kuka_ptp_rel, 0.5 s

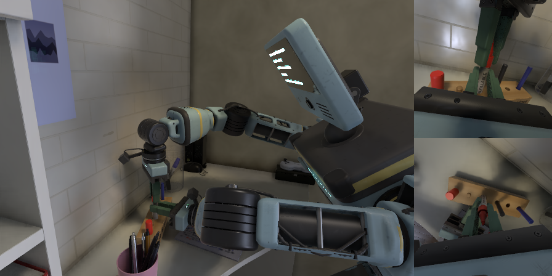R joints 143 4 -110 53 114 -86 12, 650 -53 111, 0 -1 -100, 54 -84 1, 19. L joints 131 3 -126 97 -5 -81 -54, 647 -52 75, 97 -23 0, -23 -97 0, 17. Torso joints 258. Base. Camera 438 605 496, 8 -96 -27, -100 -9 3

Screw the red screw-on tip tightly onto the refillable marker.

R: PTP_REL {A1 2.36, A2 -1.10, A3 -5.48, A4 -0.16, A5 5.53, A6 2.36, A7 57.04}
R: GRIP(0.0)
L: GRIP(13.4)
